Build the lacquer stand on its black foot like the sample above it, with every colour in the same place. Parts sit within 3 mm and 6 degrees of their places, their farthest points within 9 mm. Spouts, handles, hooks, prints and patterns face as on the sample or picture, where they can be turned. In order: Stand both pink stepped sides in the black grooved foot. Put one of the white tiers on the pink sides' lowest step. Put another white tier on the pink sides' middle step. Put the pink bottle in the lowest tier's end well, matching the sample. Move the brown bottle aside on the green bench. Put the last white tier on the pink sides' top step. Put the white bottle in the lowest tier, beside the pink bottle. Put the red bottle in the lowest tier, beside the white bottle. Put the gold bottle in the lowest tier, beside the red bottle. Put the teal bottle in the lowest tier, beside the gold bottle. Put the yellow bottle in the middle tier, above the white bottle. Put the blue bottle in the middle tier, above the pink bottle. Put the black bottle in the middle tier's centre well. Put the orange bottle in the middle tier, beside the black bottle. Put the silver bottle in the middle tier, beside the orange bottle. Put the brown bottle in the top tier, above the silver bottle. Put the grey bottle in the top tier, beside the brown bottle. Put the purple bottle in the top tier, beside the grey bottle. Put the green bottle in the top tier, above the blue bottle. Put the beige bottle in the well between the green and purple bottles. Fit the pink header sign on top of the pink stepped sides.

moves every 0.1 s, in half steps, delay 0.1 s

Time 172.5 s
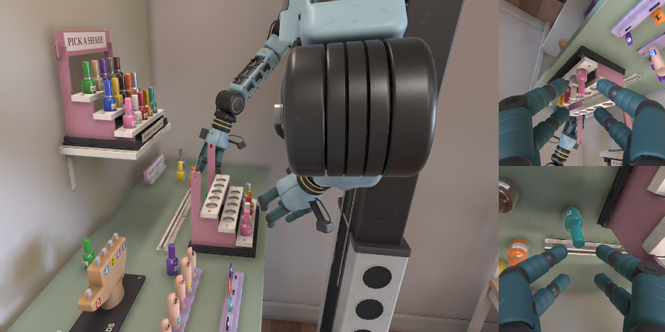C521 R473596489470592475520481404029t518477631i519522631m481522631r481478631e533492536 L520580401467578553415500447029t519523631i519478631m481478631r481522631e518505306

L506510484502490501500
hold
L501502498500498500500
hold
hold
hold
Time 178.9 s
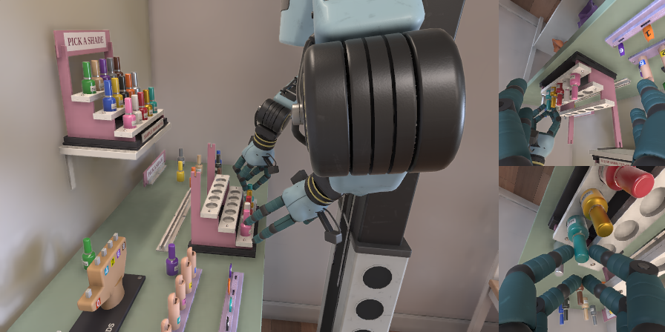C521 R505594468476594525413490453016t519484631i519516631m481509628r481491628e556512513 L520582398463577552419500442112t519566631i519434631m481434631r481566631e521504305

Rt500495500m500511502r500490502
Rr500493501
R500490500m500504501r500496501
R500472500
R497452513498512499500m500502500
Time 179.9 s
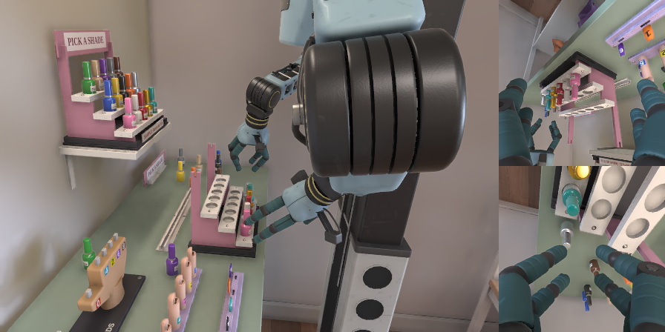C521 R501581480489596526401491491029t519477631i519522631m481522631r481478631e557506519 L520582398463577552419500442112t519566631i519434631m481434631r481566631e521504305

R438484593489606498500
R426498586493608498500
R415508576496606499500
R407518568498604499500
R399524561500602498500
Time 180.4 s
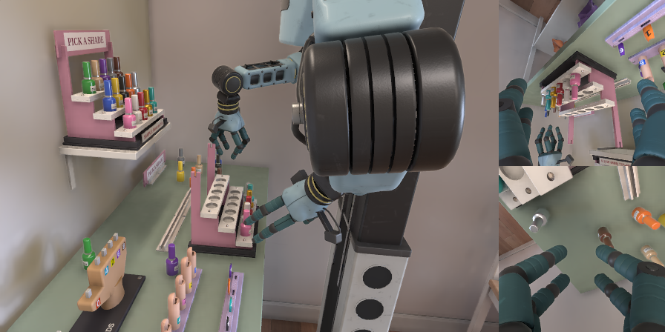C521 R489580496507597521417494555029t519477631i519522631m481522631r481478631e554510516 L520582398463577552419500442112t519566631i519434631m481434631r481566631e521504305

R397526558499602496500
R394524556499602496500
R394520556498604499500
R397512558498606500500
R401504559497608505500e387502476
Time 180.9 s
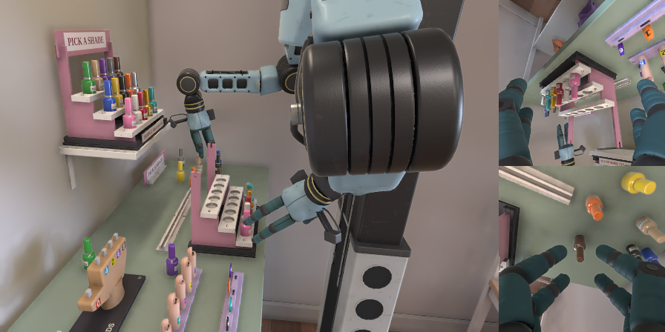C521 R466586509522597507481498598029t519477631i519522631m481522631r481478631e530523503 L520582398463577552419500442112t519566631i519434631m481434631r481566631e521504305

R408494561498606507500
R414488562500604508500
R429504556502592510500
R445536546502574508500
R464562531504550507500
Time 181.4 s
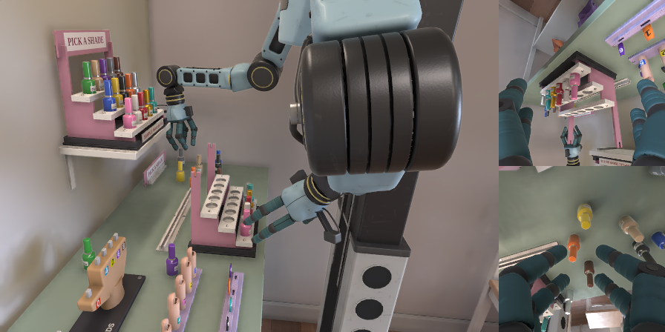C521 R451586519518598491544500590029t519477631i519522631m481522631r481478631e514521500 L520582398463577552419500442112t519566631i519434631m481434631r481566631e521504305

R480570519503528505500
R492558510
hold
hold
R502504501
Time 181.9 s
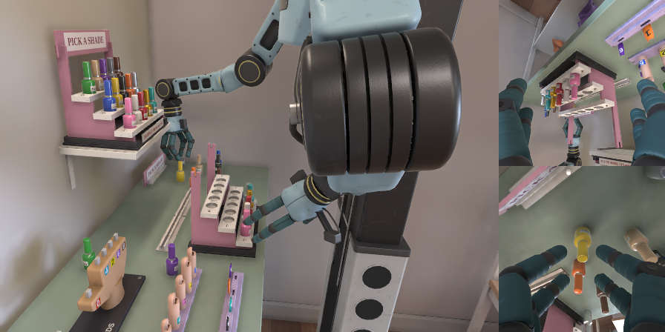C521 R447597522514598489558501581029t519477631i519522631m481522631r481478631e506518499 L520582398463577552419500442112t519566631i519434631m481434631r481566631e521504305

hold
hold
hold
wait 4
R520516487t500511500i500489500m500489500r500511500
R534530478
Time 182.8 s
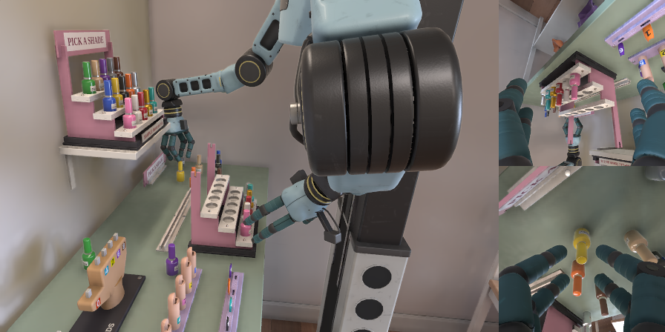C521 R447597522514598490558500581028t519478631i519522631m481522631r481478631e506518499 L520582398463577552419500442112t519566631i519434631m481434631r481566631e521504305

R534532478t500502499i500497499m500497499r500503499
R521522487t500509496i500485494m500485494r500515494
Rt500503500i500495499m500495499r500505499
R503506497t500512496i500483493m500484493r500516493
R504504499t500519491i500472485m500478487r500522487
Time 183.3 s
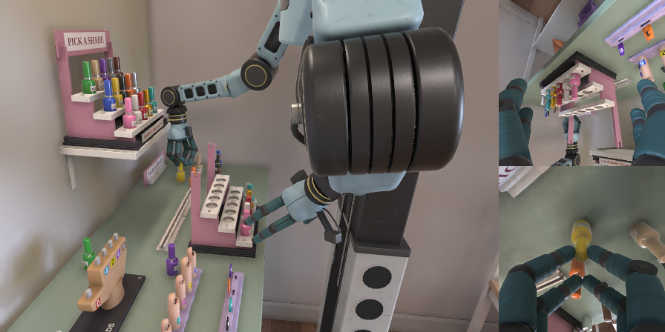C521 R451601519514599490558500581010t519487630i519513630m481507628r481493628e510520498 L520582398463577552419500442112t519566631i519434631m481434631r481566631e521504305

R504500499t500521489i500469481m500475484r500525484
R504480501t500519490i500471482m500478486r500522486
R509456502500496500500t500518491i500472483m500479487r500521487
R528428506500480500500i500472484m500480488r500520488
R555414507498460500500t500517492i500473485
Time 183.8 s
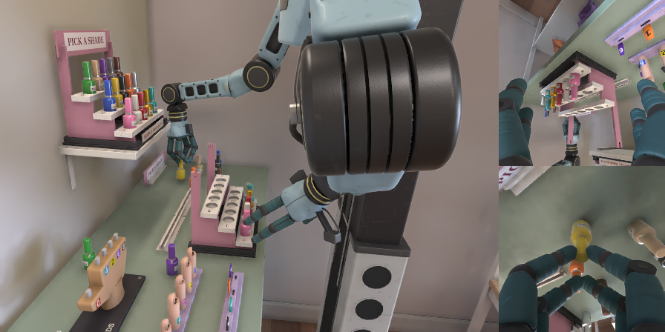C521 R452596519514599490556500583007t519488629i519512630m481505627r481495627e514522498 L520582398463577552419500442112t519566631i519434631m481434631r481566631e521504305

R589420512498436500500r500519488
R614438514496416499500e624496546
R629458514495402497500
R633472513495394497500i500474485m500481489r500519489
R629478506495390497500
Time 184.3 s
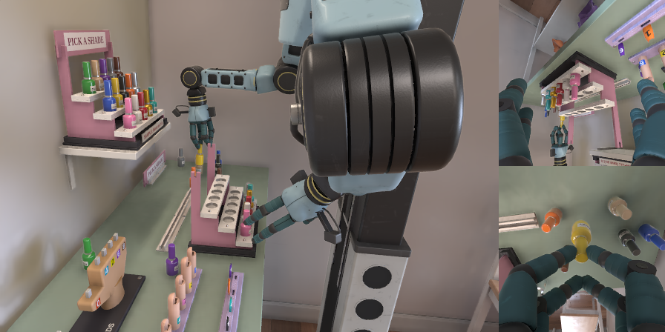C521 R471585522516599497512501599007t519488629i519512630m481505627r481495627e532522504 L520582398463577552419500442112t519566631i519434631m481434631r481566631e521504305

R625482499497386497500
R616482487497384497500
R605482473499380496500i500474486
R588482454499380496500t500516493r500518489
R573484435501380498500
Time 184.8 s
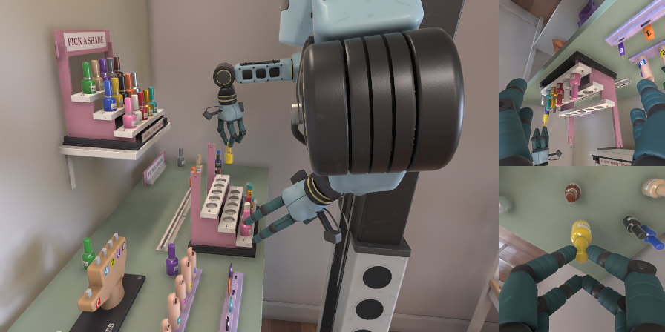C521 R494581521515598510438502578007t519488629i519512630m481505628r481495628e558511513 L520582398463577552419500442112t519566631i519434631m481434631r481566631e521504305

R551484412502382500500e539430544
R530484392502386501500e512446540
R509484376501390504500i500475487m500482490r500518490
R495482368501392504500
R486480365499392504500
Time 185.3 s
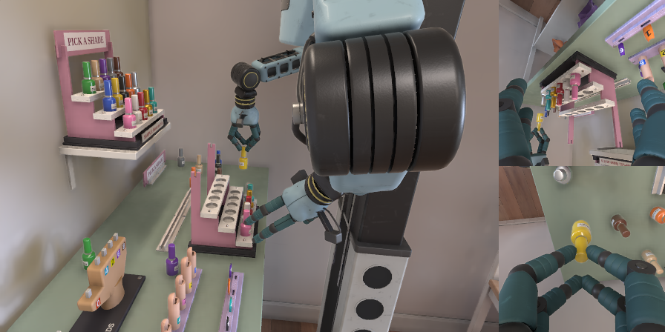C521 R501578500500598520400500502007t519488630i519511630m481505628r481495628e564498522 L520582398463577552419500442112t519566631i519434631m481434631r481566631e521504305

R480478367499390502500t500515493i500476487m500483490r500517490
R478476367498388500500
R475474370498386500500i500477488m500484491r500516491
R473472371496384501500
R474470373498382499500
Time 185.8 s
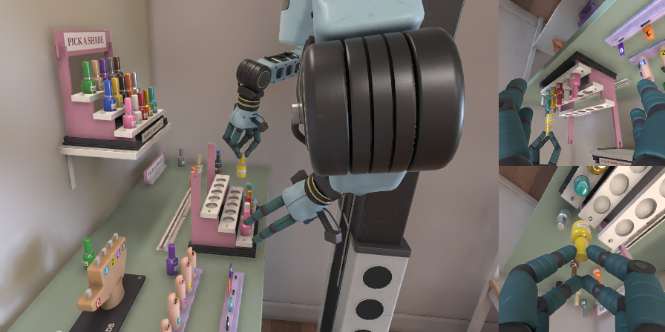C521 R497574476487598515423499437007t519488630i519512630m481505628r481495628e557503522 L520582398463577552419500442112t519566631i519434631m481434631r481566631e521504305

R474470373498382499500
R474470377500380498500
R474476377500380498500
R477490378501380498500
R480524392501394498500
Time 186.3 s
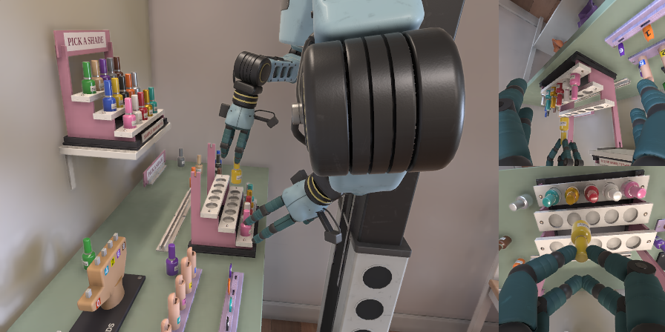C521 R493568450481598501494499400007t519488630i519512630m481505628r481495628e544513516 L520582398463577552419500442112t519566631i519434631m481434631r481566631e521504305

R487556411501412498500
R490572443500442498500
R494568468500466500500
R497548488
hold
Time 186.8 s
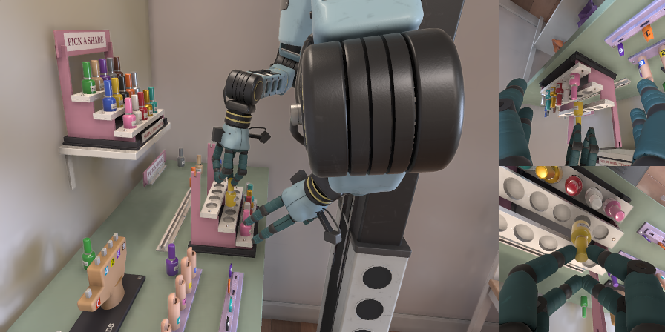C521 R490579436484599493542501409007t519488630i519512630m481505628r481495628e533520508 L520582397463577552419500442112t519566631i519434631m481434631r481566631e521504305

hold
Rt500509497i500484493m500491496r500509496
Rt500505499i500490496m500497499r500503499
hold
Ri500491496
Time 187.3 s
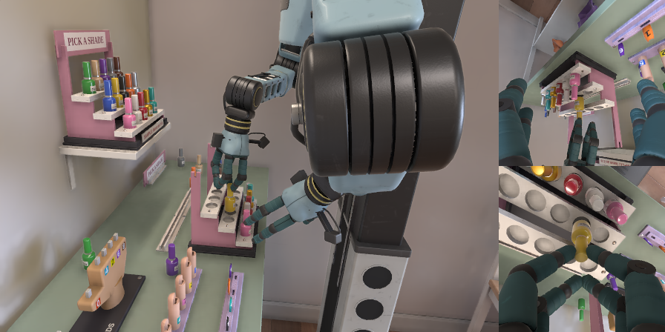C521 R490581436484598493543500410009t519487631i519512630m481506629r481494628e532520508 L520582398463577552419500442112t519566631i519434631m481434631r481566631e521504305

Rm500497499r500503499
R502506501500498500500i500492497m500498499r500502499
R504512501
R504520501t500505498i500492497r500502499
R502524500500498500500m500498499
R502518500i500493497
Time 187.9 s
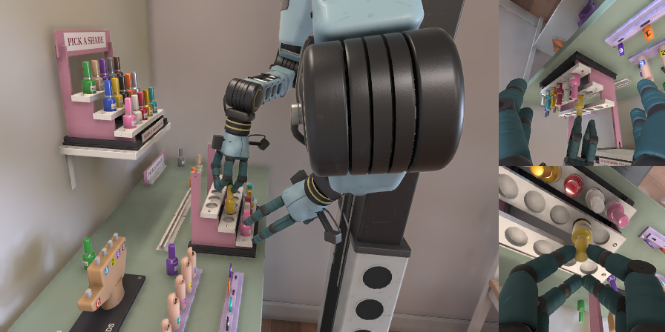C521 R491583436484598493543501410009t519487631i519512630m481507629r481493629e533520508 L520582398463577552419500442112t519566631i519434631m481434631r481566631e521504305

Rr500501499
hold
Rt500506498i500491497m500497499r500503499
Rt500507497i500488495m500494497r500506497
Rt500509496i500485494m500492496r500509496
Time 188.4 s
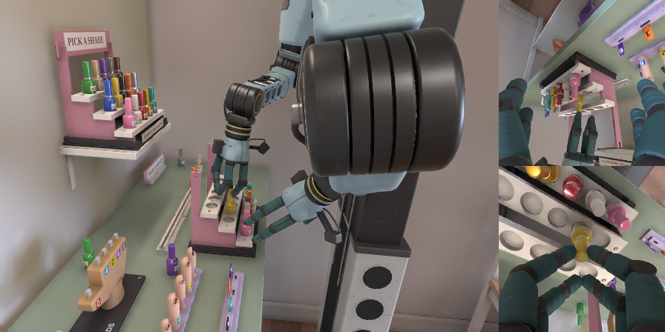C521 R491585436484598493544501410009t519487630i519512630m481507629r481493629e533520508 L520582398463577552419500442112t519566631i519434631m481434631r481566631e521504305

Rt500505498i500493497m500496498r500504498
Rt500499500i500501500m500501500r500499500
Rt500497500i500503500m500503500r500497500
Rt500496500i500504500m500505500r500495500
Rt500491500i500509500m500511501r500489501
R500500500t500493501i500507501m500512502r500489502
Rm500510502r500490502
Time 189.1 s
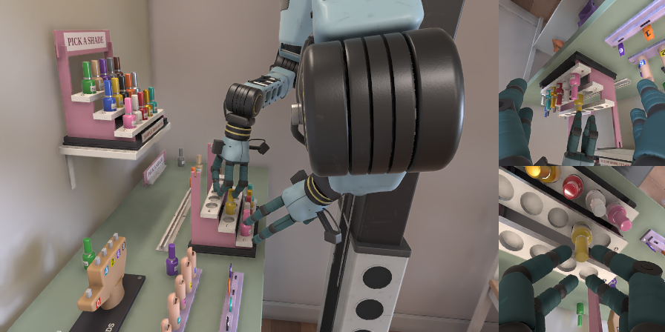C521 R491585436484598493544501410022t519480630i519519631m481514629r481486629e533520508 L520582398463577552419500442112t519566631i519434631m481434631r481566631e521504305

hold
R500490500i500501500r500496501
R500472500i500501500m500502501
R499442504500502500500
R496410511500504500500
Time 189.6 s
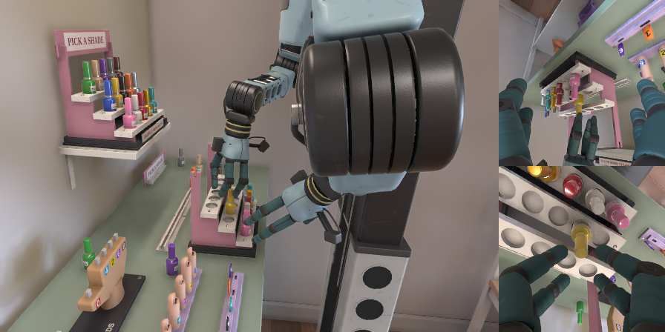C521 R491582435484598493544500410028t519478631i519522631m481522631r481478631e532520508 L520582398463577552419500442112t519566631i519434631m481434631r481566631e521504305

R486390528500510498500
R474384556501522494500
R461400587500534492500e498474542
R450428617502546489500
R444458637500556492500
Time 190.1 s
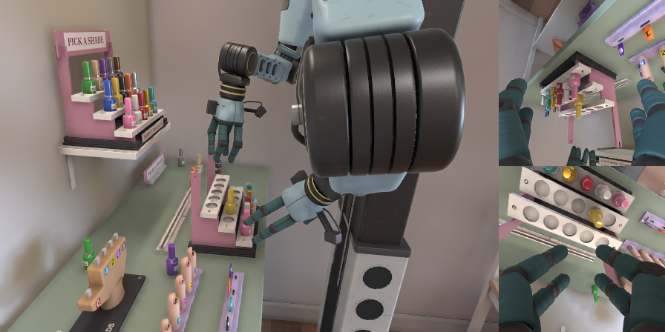C521 R486562445486599494532499405028t519478631i519522631m481522631r481478631e531517513 L520582397463577552419500442112t519566631i519434631m481434631r481566631e521504305

R447478648501562494500
R453494655500566498500
R464506657500570502500
R472516657504572507500
R481526653507574511500e549420548
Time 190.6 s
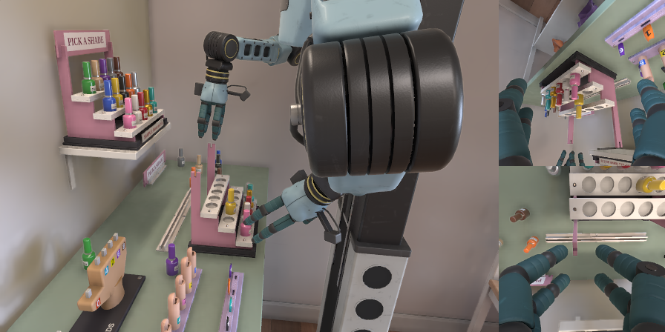C521 R477560475488599499488497401028t519478631i519522631m481522631r481478631e537504528 L520582398463577552419500442112t519566631i519434631m481434631r481566631e521504304

R491532650509576512500e547432534
R496540647512576514500
R502544646513578513500
R506546645515578511500
R508546644514580509500
